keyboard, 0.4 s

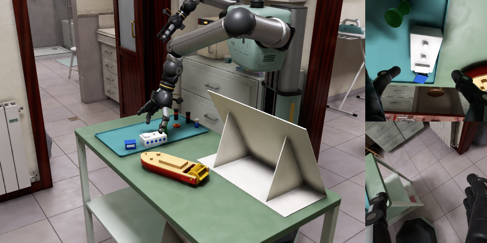R -109 351 2118, -64 73 -24, -14 20 97, 126, tips 0 -75 145, 23 74 147, 0 74 147, -23 74 147. L -107 568 1373, -31 93 -18, 53 1 -85, 85, tips 0 52 145, 23 -101 131, 0 -51 146, -23 -102 130. Base. Camera 654, 0 37 93, 100 -1 0

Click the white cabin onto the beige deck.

L> a1 f8 w4 k1 e2
